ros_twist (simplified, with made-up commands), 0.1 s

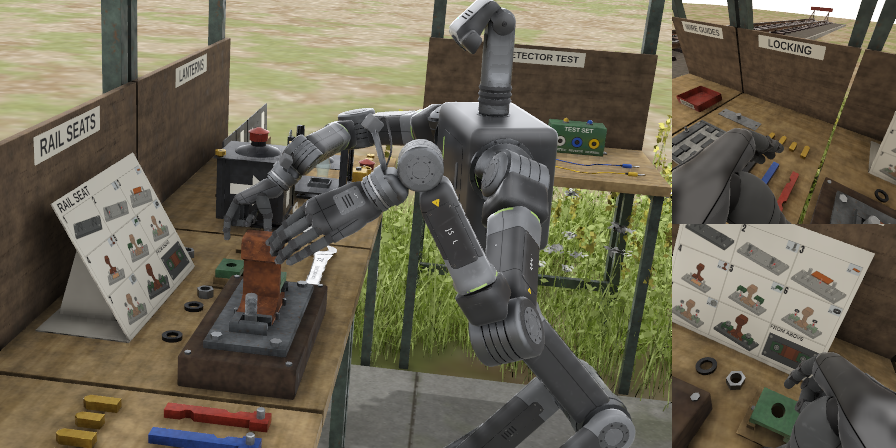R 482 -189 113, 9 33 -94, 97 -26 0, 48, tips 15 4 124, 15 90 125, 7 43 74, -10 40 66, -22 39 60. L 418 403 320, 32 -56 -77, -87 -50 0, 96, tips 15 12 123, 21 -106 124, 4 -106 125, -13 -107 122, -28 -104 102. Base. Camera 574 1760 794, -14 -94 -31, -99 13 6

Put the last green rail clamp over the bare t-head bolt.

right_twist: {linear: {x: 0.023, y: -0.017, z: -0.036}, angular: {x: 0.00, y: 0.00, z: 0.00}}
right_gripper: {position: 0.048}
right_thumb: {thumb_x: 0.000, thumb_y: 0.000, thumb_z: 0.000}
right_index: {index_x: 0.000, index_y: 0.000, index_z: 0.000}
right_middle: {middle_x: 0.000, middle_y: 0.000, middle_z: 0.000}
right_ring: {ring_x: 0.000, ring_y: 0.000, ring_z: 0.000}
right_little: {little_x: 0.000, little_y: 0.000, little_z: 0.000}
left_twist: {linear: {x: 0.000, y: 0.000, z: 0.000}, angular: {x: 0.00, y: 0.00, z: 0.00}}
left_gripper: {position: 0.096}
left_thumb: {thumb_x: 0.000, thumb_y: 0.000, thumb_z: 0.000}
left_index: {index_x: 0.000, index_y: 0.000, index_z: 0.000}
left_middle: {middle_x: 0.000, middle_y: 0.000, middle_z: 0.000}
left_ring: {ring_x: 0.000, ring_y: 0.000, ring_z: 0.000}
left_little: {little_x: 0.000, little_y: 0.000, little_z: 0.000}
cmd_vel: {linear: {x: 0.000, y: 0.000}, angular: {z: 0.00}}
